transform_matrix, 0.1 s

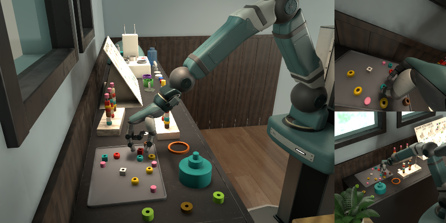R 667 7 46, 15 30 -94, 89 -45 0, 13, tips 16 27 124, 16 67 125, 6 43 74. Base. Camera 802 690 454, -28 -88 -39, -95 31 0
matrix: 0.421 0.894 0.153 0.667 0.841 -0.447 0.305 0.007 0.341 0.000 -0.940 0.046; gripper: 0.013; thumb: 0.016 0.027 0.124; index: 0.016 0.067 0.125; middle: 0.006 0.043 0.074
base: 0.000 0.000 0.000

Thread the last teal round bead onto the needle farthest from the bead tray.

matrix: 0.420 0.895 0.152 0.668 0.841 -0.447 0.304 0.008 0.340 0.000 -0.940 0.038
